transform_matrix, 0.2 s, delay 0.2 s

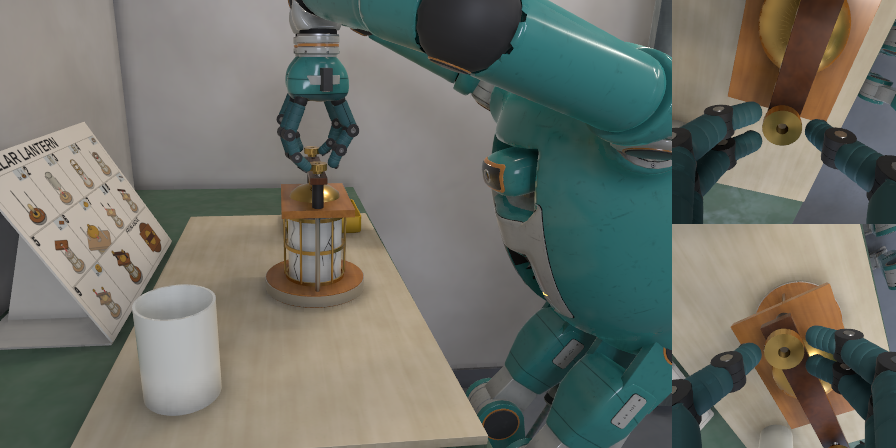R 485 -69 250, 0 0 -100, -93 36 0, 31, tips 0 -25 145, 12 23 146, -12 23 146. L 485 66 251, -1 0 -100, -97 -24 1, 30, tips 0 24 145, 12 -23 146, -12 -23 146. Base. Camera 549 830 403, -11 -94 -31, -99 11 1
right matrix: -0.363 -0.932 -0.001 0.485 -0.932 0.363 -0.005 -0.069 0.005 -0.001 -1.000 0.250; gripper: 0.031; thumb: 0.000 -0.025 0.145; index: 0.012 0.023 0.146; middle: -0.012 0.023 0.146
left matrix: 0.239 -0.971 -0.005 0.485 -0.971 -0.239 -0.001 0.066 -0.001 0.005 -1.000 0.251; gripper: 0.030; thumb: 0.000 0.024 0.145; index: 0.012 -0.023 0.146; middle: -0.012 -0.023 0.146
base: 0.000 0.000 0.000

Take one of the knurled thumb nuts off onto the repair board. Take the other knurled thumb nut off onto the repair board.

right matrix: -0.934 -0.357 -0.005 0.484 -0.357 0.934 -0.003 -0.070 0.006 -0.001 -1.000 0.251
left matrix: -0.558 -0.830 -0.004 0.485 -0.830 0.558 0.001 0.067 0.002 0.004 -1.000 0.251
